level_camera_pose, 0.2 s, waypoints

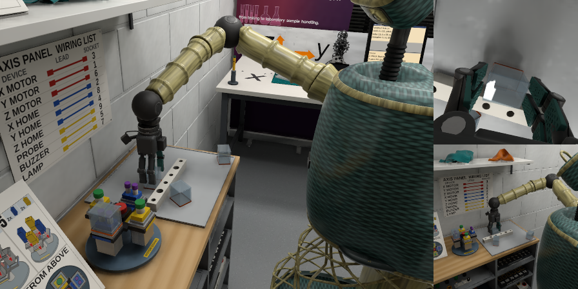R -187 601 906, 0 100 0, 18 0 98, 67. Camera 653, 2 48 88, 100 -3 0
R453650477500600500518500598067

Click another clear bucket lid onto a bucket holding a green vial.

R453650477500600500518500598047
